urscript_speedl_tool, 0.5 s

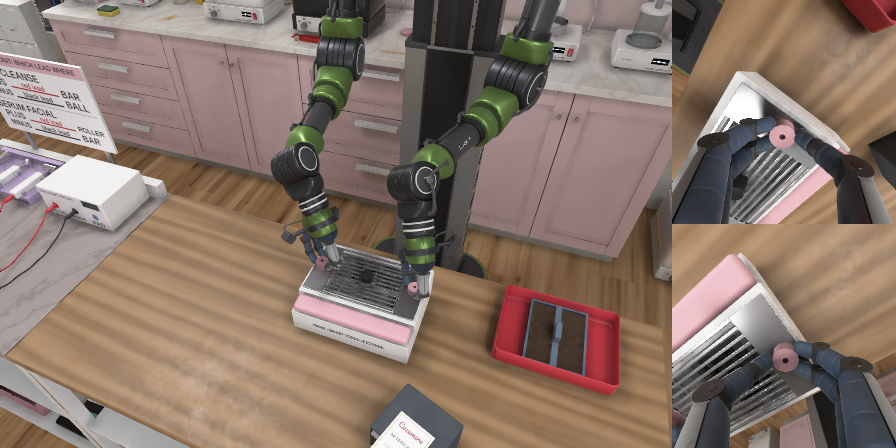R -65 780 709, 0 100 0, -60 0 80, 19, tips 0 -19 144, 12 18 146, -12 17 146. L 128 779 626, 0 100 0, 15 0 -99, 19, tips 0 19 145, 12 -17 146, -12 -18 146. Base. Camera 887, -3 69 73, 100 5 0

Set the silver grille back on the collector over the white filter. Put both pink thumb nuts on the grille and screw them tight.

speedl(in_tool([0.000, 0.000, -0.005, 0.00, 0.00, -1.68]), a=5) # right
rq_move(195) # right
set_thumb([0.000, -0.008, 0.001]) # right
set_index([0.000, 0.012, 0.001]) # right
set_middle([0.000, 0.017, 0.000]) # right
speedl(in_tool([0.000, -0.001, -0.003, 0.00, 0.00, -1.66]), a=5) # left
rq_move(187) # left
set_thumb([0.000, 0.015, 0.001]) # left
set_index([0.000, -0.019, 0.001]) # left
set_middle([0.000, -0.016, 0.001]) # left
set_base([0.000, 0.000, 0.000])
